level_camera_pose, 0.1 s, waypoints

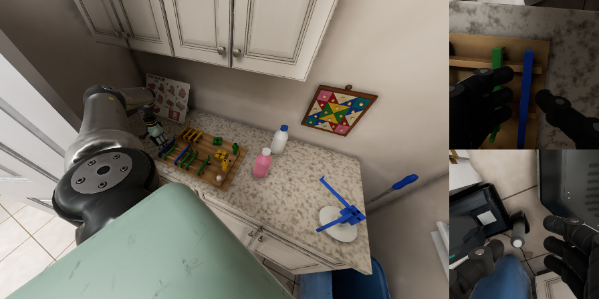R 239 1106 -304, -1 100 -1, -71 0 70, 40, tips 0 -30 145, 23 28 146, 0 28 146, -23 28 146. L -389 653 622, 1 99 -11, -89 6 45, 22, tips 0 21 144, 23 -19 146, 0 -19 146, -23 -19 146. Base. Head 45 48. Camera 1665, 0 74 67, 100 0 0
R560777174499600499429500570040t500500500i500500500m500500500r500500500 L403663406501599489411506545022t500500500i500500500m500500500r500500500 B500500500 E500500

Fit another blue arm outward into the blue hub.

R560777174500600500429500570040 Lm500501500
